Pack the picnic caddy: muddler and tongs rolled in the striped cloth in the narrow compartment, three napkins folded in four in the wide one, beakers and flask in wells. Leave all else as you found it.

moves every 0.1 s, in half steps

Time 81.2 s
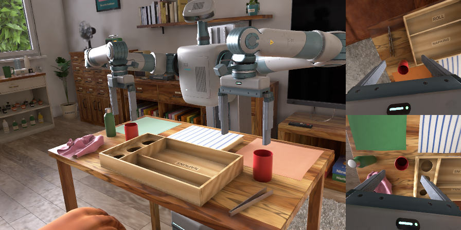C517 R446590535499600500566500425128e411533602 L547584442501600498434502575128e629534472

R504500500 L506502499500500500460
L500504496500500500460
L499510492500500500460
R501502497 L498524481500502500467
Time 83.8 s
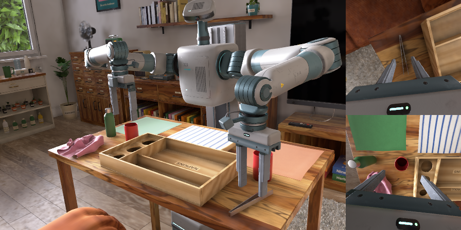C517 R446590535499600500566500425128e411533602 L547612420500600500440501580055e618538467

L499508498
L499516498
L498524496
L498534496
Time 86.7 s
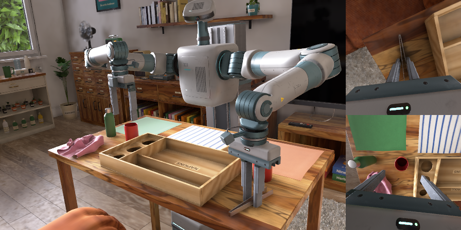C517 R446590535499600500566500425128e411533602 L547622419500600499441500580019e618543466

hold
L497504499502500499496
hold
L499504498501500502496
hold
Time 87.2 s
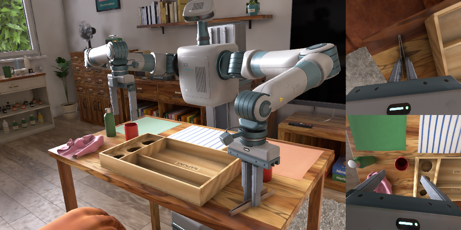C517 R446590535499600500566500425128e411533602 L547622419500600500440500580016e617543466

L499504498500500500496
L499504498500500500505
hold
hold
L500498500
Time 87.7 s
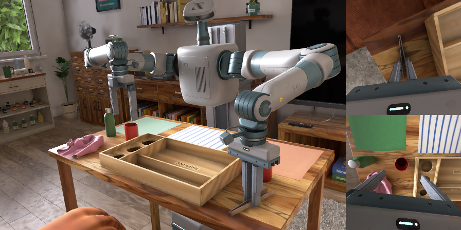C517 R446590535499600500566500425128e411533602 L547622419500600499440501580015e617543466

L500490500
L499472498
L499452498
L499428498
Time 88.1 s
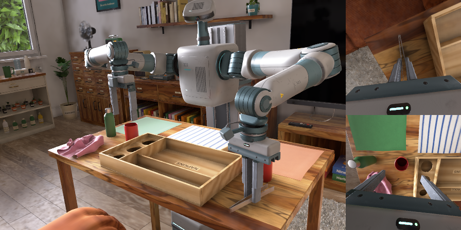C517 R446590535499600500566500425128e411533602 L547618419500600499440501580015e618542467

L500412500
L497402503
L496402510e486448502
L491408525
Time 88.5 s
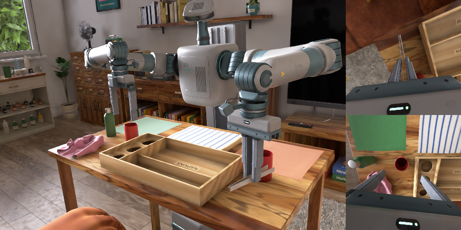C517 R446590535499600500566500425128e411533602 L547602420500600499440501580015e619538467

L489418540
L486436549
L485450547
L488470538
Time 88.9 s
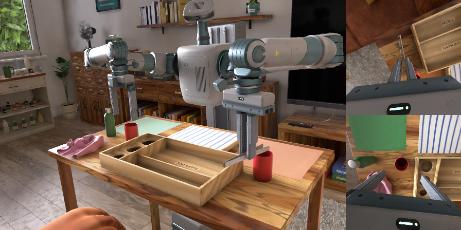C517 R446590535499600500566500425128e411533602 L545590427500600499440501580015e621535469

L491482525
hold
hold
hold
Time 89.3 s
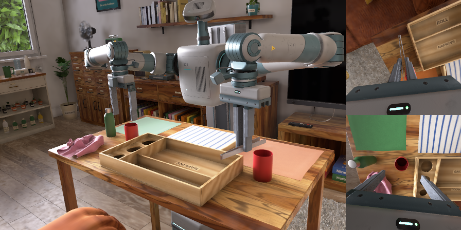C517 R446590535499600500566500425128e411533602 L544587431500600499440501580015e622534469

hold
R502496499 L499498498
R501484497e468492553 L499486498e473456494
R501466497e468474553 L499468498e473438494
R501448497e470454552 L499448498e473418494
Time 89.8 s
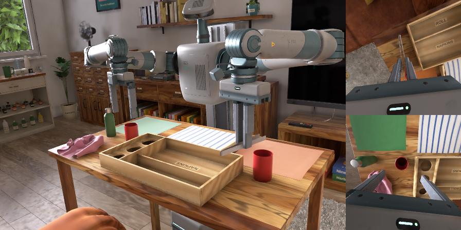C517 R446586535499600500566500425128e411531602 L544584430500600499440501580015e622532469

R502436499e470446552 L499436498e472412495
R502432499e471444554 L501432497e472412495
R503438497e471448554 L501440497e472418495
R503448497e469456555 L501450497e472424495
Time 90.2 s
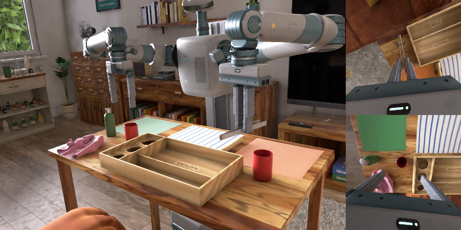C517 R446575535499600500566500425128e411520602 L544573431500600499440501580015e622522469

R503454497e467462555 L498456496e473428494
R501464497e465466556 L498464496e473428494
hold
hold
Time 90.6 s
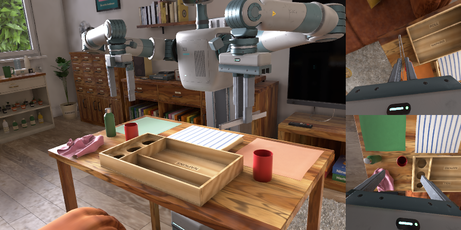C517 R446570535499600500566500425128e411513602 L544567431500600499440501580015e622514469

hold
hold
hold
hold
R502500499 B499501501
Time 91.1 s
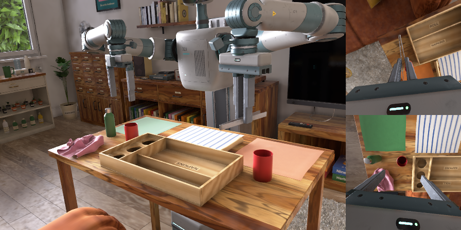C517 R446570535499600500566500425128e411513602 L544567430500600499440501580015e622514469

B492504504
B481511509
B468518516
B457525522
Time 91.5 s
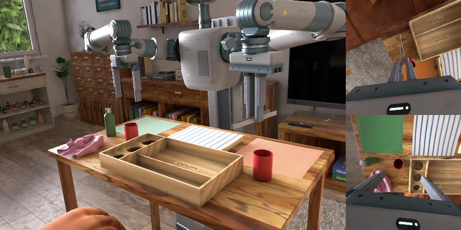C517 R455570534500600500568500426128e419513600 L555567432501600499438501579015e634514473

B449528526
B445531527
B446530527
B450528525
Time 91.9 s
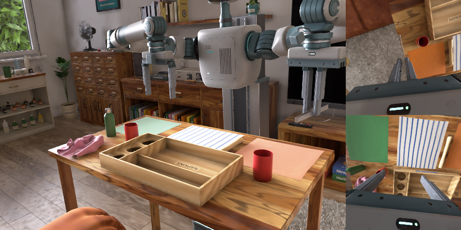C517 R488570532499600500573500432128e446513595 L596567438500600499433500574015e669514485

B458523522
B468518517
B480511511
hold
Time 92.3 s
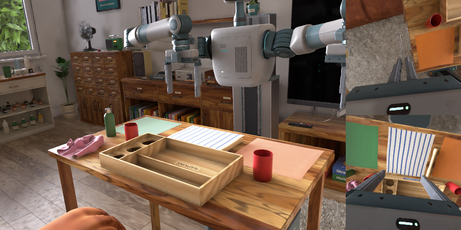C517 R509569533499600500577500436128e463513593 L621567444500600499429500570015e691514494

hold
hold
hold
hold
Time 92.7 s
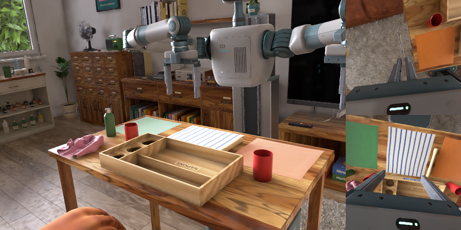C517 R507570532500600500577500436128e463513593 L620567444501600500429501570015e691514494

hold
hold
hold
R502502500 L504502499500500500500
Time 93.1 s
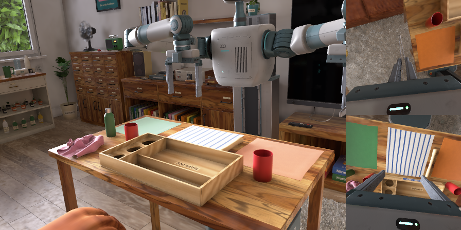C517 R508570533499600500577500436128e464513593 L621567444500600499429501570015e692514494

R504500501 E488504
E462514
E432525
E412532
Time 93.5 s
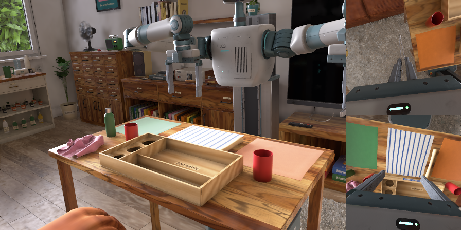C517 R509570533499600500577500436128e464513593 L622567444500600499429501570015e693515495

E412532
E435524
hold
hold
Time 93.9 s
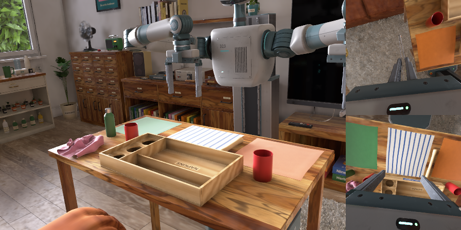C517 R509570533500600500577500436128e464513593 L622567444500600499429501570015e693515495

hold
hold
hold
hold
R500502500500502500460 L496504501500502500500
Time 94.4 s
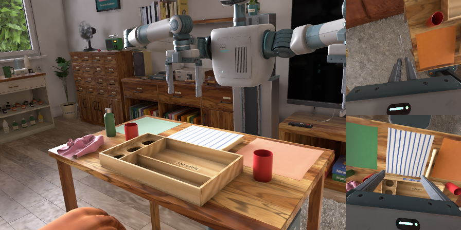C517 R509570533500600500577500436128e464513593 L622567444500600499429501570015e693515495

R497502503500504500460 L491506508500504500500
R489506509500512500460 L474512522500510500500
R480508514500520500460 L458516537501516502500
R471512521500530500464 L439524555501524502500
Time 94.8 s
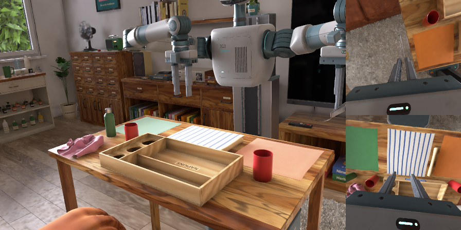C517 R506570535499600499572500430045e462513595 L617569449501600499433501574015e692515494

R463516528500536500500 L424530568501530502500
R460518530500540500500 L414534578501534502500e436462473
R457518533500542500500 L410536582501534502500e425458469
R457518533500544500500 L409536585501534502500e415454466
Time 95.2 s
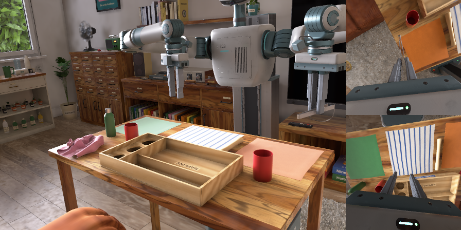C517 R499573540499600499554500416045e457514601 L603574461501600499448502585015e688514492

R456518534500544500500 L411536584501534502500
R457518533502544499500 L411536584504536502500
R457518533502544499500 L410536582504536502500
R457518533502544499500 L408536584504536502500e374454461
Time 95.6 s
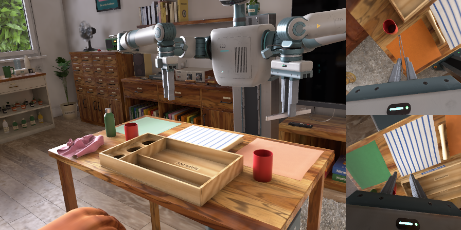C517 R492576546500600500531500405045e452516609 L588580475501600500466501594015e680512488

R457518533500544500500 L408536584501536502500
R457518533500542500500 L408534584501536502500
R460518530500542500500 L411536584501536502500
R465518526500540500500 L410538582501536502500
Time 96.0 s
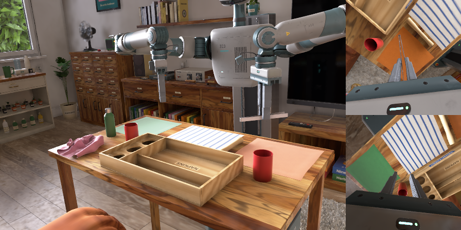C517 R485579551500600499507499400045e448517617 L573585490501600500486500599015e666509484

R469520523501540502500 L411538581501536502500e335466476
R477522519501538502500 L410540579501538502500e324470482
R480524517500538500500 L411540581501538502500e319474488
R484524516500538500500 L410542582501538502500e312482495
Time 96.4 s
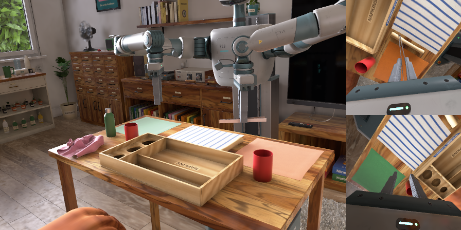C517 R480582555499600500485500401045e446519622 L558592503501600500507500600015e648508481

R485522513500538500500 L410542582500538503500e308488503
R485522513500536500500 L410542579500538503500e309492510
R485524513500536500500 L410542579501538502500e308498519
R485524513500536500500 L412542578501538502500e305504528
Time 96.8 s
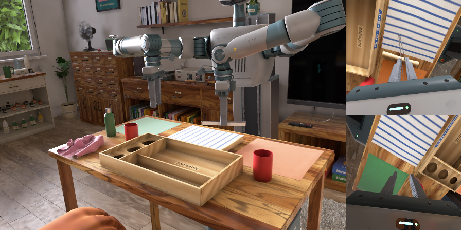C517 R477586557499600500465499406045e444521625 L543598517500600500529500596015e628509480

R486524514500536500500 L410542579501540502500e308508537
R485524513500536500500e475518580 L413544580501540502500e311512544
R487522513500536500500 L414544578501538502500e317514552
R488520510500532500500 L422544572500534503500
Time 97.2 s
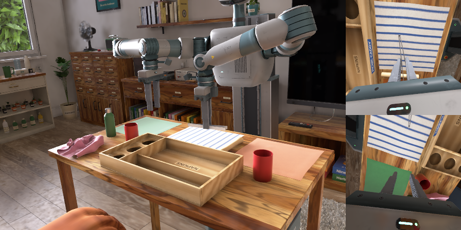C517 R474589560499600500446499416045e443522629 L528605530501600500549499587015e607512483

R489518509500528500500 L432546562500530503500
R492514506500520500500 L450548544500522503500
R497510503500514500500 L468550527500514500500
L485548513
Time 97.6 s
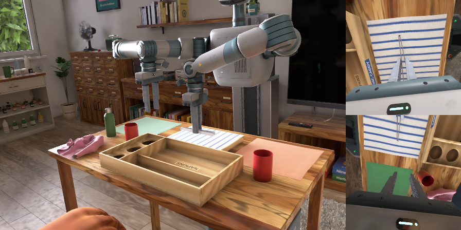C517 R472592561499600500437499423045e442523631 L520613538500600500559500580015e594517487

L494542505
L500532500
L500520497
L503512497
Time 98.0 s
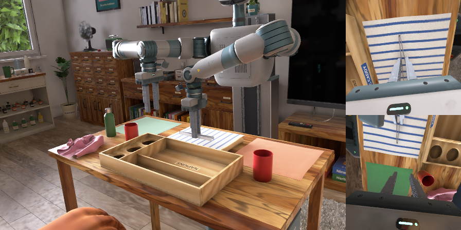C517 R472592561499600500436499423045e442523631 L519618538500600500560500580015e591521488

hold
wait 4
R504502499 L505502496
R507502496 L506500495
hold
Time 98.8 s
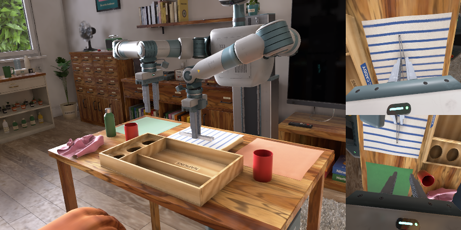C517 R473592561499600500436499423045e442523631 L519618538500600500560500580015e591522488

hold
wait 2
L503504497
L503506497
L503510497498502501500
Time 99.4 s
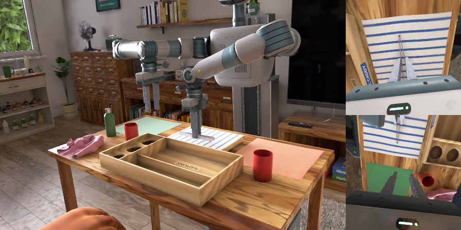C517 R473592561499600500436499423045e442523631 L520618538500600500560500580015e591522488

L502514499
L502516499
L502518499
hold
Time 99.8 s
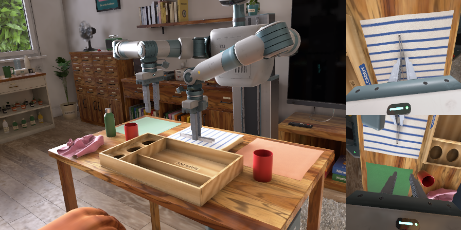C517 R473592561499600500436499423045e442523631 L520620538500600500560500580015e591523488

L503510497
hold
hold
hold
